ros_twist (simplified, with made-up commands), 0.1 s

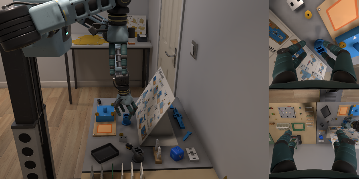R 345 -329 1293, 0 -1 -100, 0 100 -1, 112, tips 19 -66 131, 19 66 131, -19 66 131, -19 -66 131. L 388 17 893, 10 13 -99, -82 58 0, 43, tips 19 30 131, 19 -29 131, -19 -30 131, -19 30 131. Base. Camera 343 -1108 1572, 7 90 -43, 100 -7 2

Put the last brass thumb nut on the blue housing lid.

right_twist: {linear: {x: -0.014, y: -0.040, z: -0.008}, angular: {x: 0.03, y: -0.01, z: 0.00}}
right_gripper: {position: 0.112}
right_thumb: {thumb_x: 0.000, thumb_y: 0.000, thumb_z: 0.000}
right_index: {index_x: 0.000, index_y: 0.000, index_z: 0.000}
right_middle: {middle_x: 0.000, middle_y: 0.000, middle_z: 0.000}
right_ring: {ring_x: 0.000, ring_y: 0.000, ring_z: 0.000}
left_twist: {linear: {x: -0.007, y: -0.026, z: 0.003}, angular: {x: 0.03, y: -0.01, z: 0.00}}
left_gripper: {position: 0.043}
left_thumb: {thumb_x: 0.000, thumb_y: 0.000, thumb_z: 0.000}
left_index: {index_x: 0.000, index_y: 0.000, index_z: 0.000}
left_middle: {middle_x: 0.000, middle_y: 0.000, middle_z: 0.000}
left_ring: {ring_x: 0.000, ring_y: 0.000, ring_z: 0.000}
cmd_vel: {linear: {x: -0.054, y: -0.164}, angular: {z: 0.00}}
